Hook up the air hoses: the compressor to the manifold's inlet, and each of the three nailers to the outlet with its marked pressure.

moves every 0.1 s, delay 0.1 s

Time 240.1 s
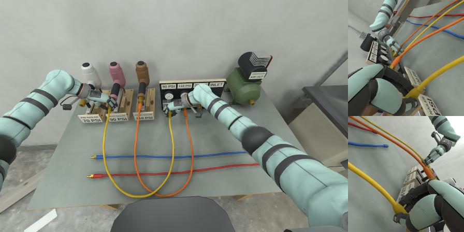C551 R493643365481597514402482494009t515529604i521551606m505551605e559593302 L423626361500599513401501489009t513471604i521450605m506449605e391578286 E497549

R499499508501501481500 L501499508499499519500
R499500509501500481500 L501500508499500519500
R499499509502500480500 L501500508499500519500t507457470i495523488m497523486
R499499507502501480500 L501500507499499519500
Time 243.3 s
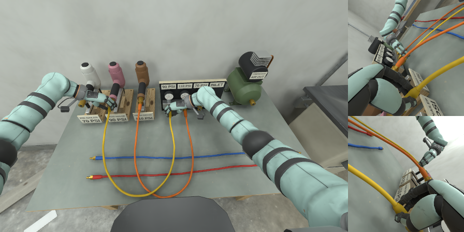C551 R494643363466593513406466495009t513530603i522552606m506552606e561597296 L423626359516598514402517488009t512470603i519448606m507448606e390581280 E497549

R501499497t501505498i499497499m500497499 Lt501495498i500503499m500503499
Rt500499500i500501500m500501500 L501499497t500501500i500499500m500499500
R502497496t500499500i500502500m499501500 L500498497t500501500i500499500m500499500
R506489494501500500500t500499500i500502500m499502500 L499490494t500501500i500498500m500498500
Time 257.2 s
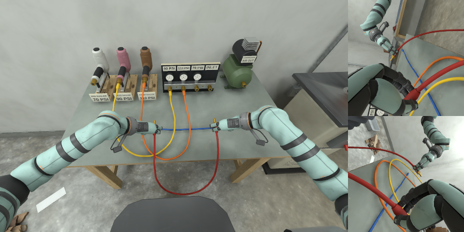C551 R541628333481588544402484490011t512527604i521551606m506551605e609602258 L480628330515588545401516500011t511474605i520451605m506450606e394601268 E497549

R499498498500500500500 L500498498
hold
hold
hold
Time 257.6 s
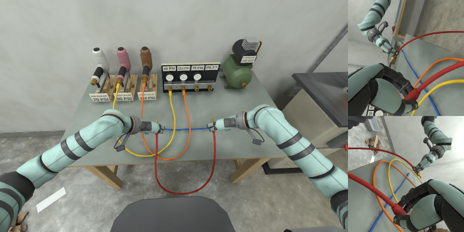C551 R540628334481588544402484490011t513527604i521551606m506551605e609603258 L480628331515588546401516500011t511474605i520450605m506450606e394601268 E497549

R500499499
R500499498 L500498498
hold
hold
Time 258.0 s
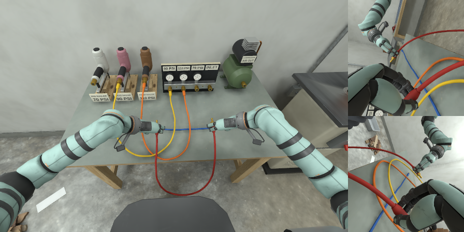C551 R540628333481588544402484490011t513527604i521551606m506551605e609603258 L480628330515588546401516500011t511474605i520450605m506450606e394601268 E497549

hold
Lt504479492
hold
B503495500
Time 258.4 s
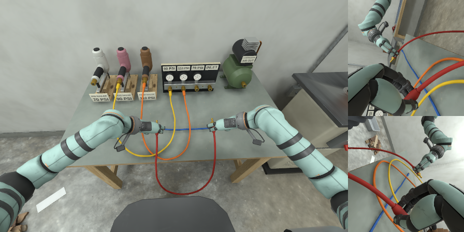C551 R540628333481588544402484490011t513527604i521551606m506551605e609603258 L480628330515588546401516500011t512474605i520450605m506450606e394601268 E497549

B509485500
B516475500
B522466499
B527458499
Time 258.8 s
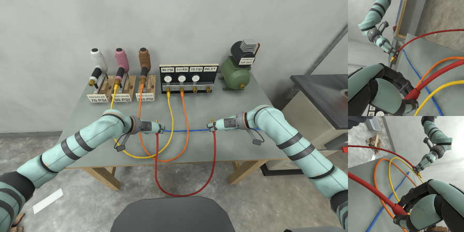C551 R541628334481588545402484490011t513527604i521551606m506551605e613603261 L481628331515588546401517500011t512474605i520450605m506450606e399601272 E497549

B531453499
B533450499
B534447499
B534448499
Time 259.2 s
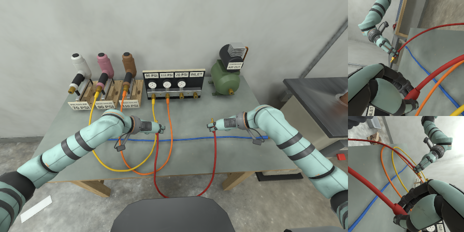C551 R540628334481588544402484490011t513527604i521551606m506551605e611603260 L480628331515588545401516500011t512474605i520450605m506450606e397601270 E497549

B533450499
B529455500
Lm498512494 B525461500
B520469499
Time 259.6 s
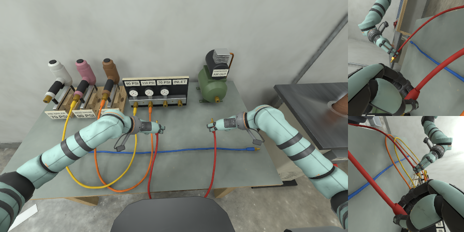C551 R540628333480588544402483490011t513527604i521551606m506551605e609602258 L480628330514588545401516500011t512474605i520450605m506450606e395601268 E497549

B514478499
B507489500
hold
hold
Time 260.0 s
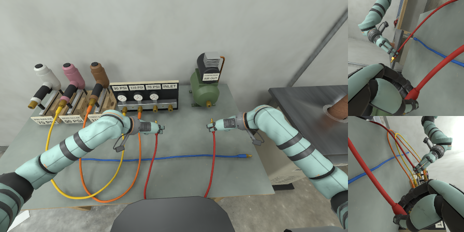C551 R539628333480588544402483490011t513527604i520551606m506551605e607602257 L479628330514588545401516500011t512474605i519450605m504451606e392601266 E497549

hold
hold
hold
hold
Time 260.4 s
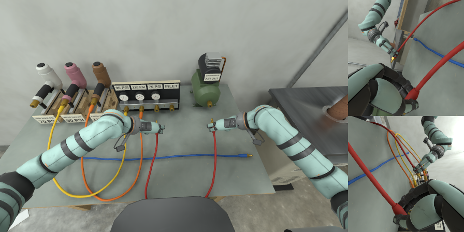C551 R541628334481588544402484490011t513527604i520551606m506551605e609603258 L480628331515588546401516500011t512474605i519450605m504451606e395601268 E497549

hold
hold
hold
hold
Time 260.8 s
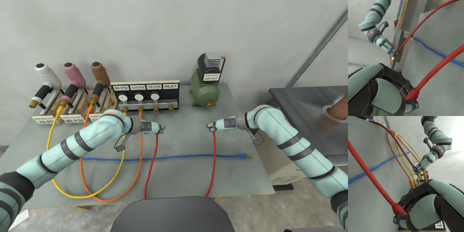C551 R540628333481588544402484490011t513527604i520551606m506551605e609603258 L480628330515588545401516500011t512474605i519450605m504451606e394601268 E497549

R502501505497500499500 L505502504498500497500
R505503512494500498500 L512507510495501493500
R508506520491500497500 L518512517493502489500
R509508526488500497500 L521515522491502487500
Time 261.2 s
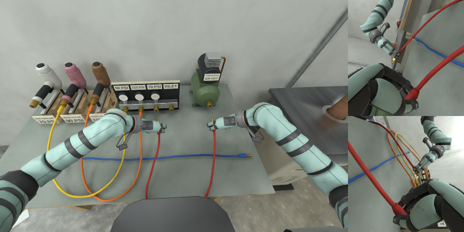C551 R542630337482591538402485491011t514527605i521551606m506551605e608600265 L484631334522589541403523501011t512474605i519450605m504451606e399602271 E497549

R509509530487501496500 L523517526489502486500
R507509531488501496500 L522517529489502487500
R503507527491500496500 L515514529491501491500
R500505522494500497500 L507510526493500496500
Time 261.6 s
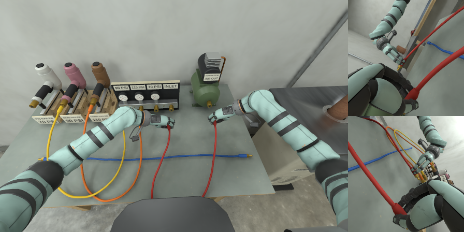C551 R545635350487597520401488494011t514527605i520551606m506550605e601595280 L494639345540588525409542498011t512474605i519450605m504451606e414604279 E497549

R499503516497500498500 L502506520495500500500
R498502510498500498500 L499503514497499502500
R498500504 L498501507498499501500
L499499501t502479493m500511495
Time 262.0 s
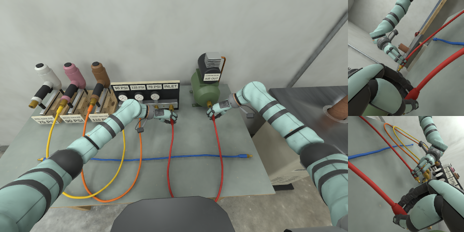C551 R545637356490598515401491494011t514527605i520551606m506551605e596593285 L495642353541589518410542495011t512474605i519450605m504451606e421601284 E497549

hold
hold
hold
hold
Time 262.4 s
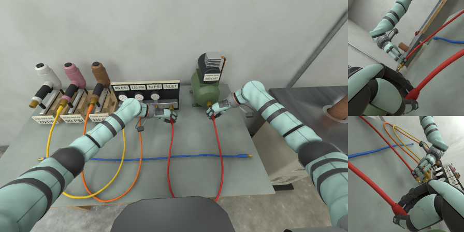C551 R545637356490598515401491494011t514527605i520551606m506551605e596593286 L495642354541589518410542495011t511474605i519450605m505450606e421601285 E497549

R500498505 L499498505501500500500
R500498511 L499498511
R499499514 L498498513500501500500
R499499514499500499500 L498499513
